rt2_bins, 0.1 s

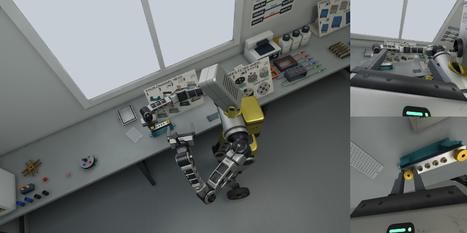R 568 -217 104, 0 1 -100, -100 -10 0, 24. L 345 98 559, -5 -97 -25, -100 5 3, 110. Base. Camera 307 735 1629, 4 -55 -83, -98 15 -15

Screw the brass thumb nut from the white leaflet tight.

0 128 128 128 128 128 87 255 128 128 128 128 128 128 0 128 128 128
